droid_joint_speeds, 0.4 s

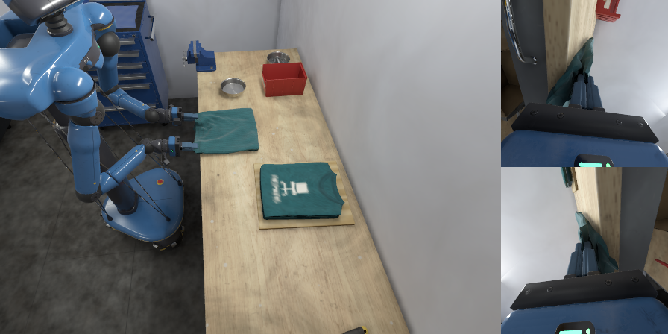R joints -47 -32 126 -76 -50 -12, 409 -104 916, 99 -2 -14, -14 0 -99, 4. L joints -42 -32 126 -74 -42 -15, 419 103 916, 99 -2 -14, 14 0 99, 5. Torso joints 627. Base. Camera 528 -1018 1991, 10 57 -81, 99 -14 3

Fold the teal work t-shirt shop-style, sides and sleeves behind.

[-0.05, -0.03, 0.01, -0.03, -0.05, 0.04, 1.00, -0.05, -0.03, 0.01, -0.04, -0.04, 0.05, 1.00, 0.000, 0.000, 0.000, 0.000]
